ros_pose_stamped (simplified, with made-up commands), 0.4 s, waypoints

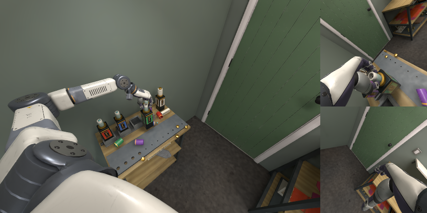R 428 -455 392, 0 0 -100, 100 0 0, 96, tips 15 -12 123, 21 106 124, 4 106 125, -13 107 122, -28 104 102. L 509 394 265, 0 0 -100, -79 62 0, 20, tips 15 -29 124, 23 -64 125, 6 -62 126, -10 -43 56, -22 -42 51. Base. Head 32 44. Camera 120 44 765, 61 38 -70, 53 -85 0
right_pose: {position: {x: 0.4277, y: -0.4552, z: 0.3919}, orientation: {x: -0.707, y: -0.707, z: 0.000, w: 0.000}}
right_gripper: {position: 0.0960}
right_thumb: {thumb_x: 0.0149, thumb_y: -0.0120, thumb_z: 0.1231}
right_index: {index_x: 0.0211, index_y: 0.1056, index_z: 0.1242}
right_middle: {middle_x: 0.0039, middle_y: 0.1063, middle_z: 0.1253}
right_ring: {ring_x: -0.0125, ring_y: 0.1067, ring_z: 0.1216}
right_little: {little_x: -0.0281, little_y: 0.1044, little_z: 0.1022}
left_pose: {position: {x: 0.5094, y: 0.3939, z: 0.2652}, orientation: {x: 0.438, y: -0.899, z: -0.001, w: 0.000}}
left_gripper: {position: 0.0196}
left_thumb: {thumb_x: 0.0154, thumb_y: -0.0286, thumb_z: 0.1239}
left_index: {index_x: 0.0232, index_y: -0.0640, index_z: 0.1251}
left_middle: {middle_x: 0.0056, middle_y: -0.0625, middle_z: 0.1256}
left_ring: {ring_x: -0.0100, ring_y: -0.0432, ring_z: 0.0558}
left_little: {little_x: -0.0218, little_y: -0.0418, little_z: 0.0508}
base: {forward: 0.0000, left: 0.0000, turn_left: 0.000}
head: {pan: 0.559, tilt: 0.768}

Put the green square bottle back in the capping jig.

right_pose: {position: {x: 0.4272, y: -0.4559, z: 0.3917}, orientation: {x: -0.707, y: -0.707, z: 0.000, w: 0.000}}
left_pose: {position: {x: 0.5067, y: 0.4649, z: 0.2799}, orientation: {x: 0.456, y: -0.890, z: 0.000, w: 0.000}}
left_gripper: {position: 0.0050}
left_thumb: {thumb_x: 0.0164, thumb_y: -0.0475, thumb_z: 0.1180}
left_index: {index_x: 0.0220, index_y: -0.0551, index_z: 0.1221}
left_middle: {middle_x: 0.0055, middle_y: -0.0521, middle_z: 0.1215}
left_ring: {ring_x: -0.0102, ring_y: -0.0435, ring_z: 0.0556}
left_little: {little_x: -0.0214, little_y: -0.0418, little_z: 0.0508}
base: {forward: 0.0000, left: 0.0001, turn_left: 0.000}
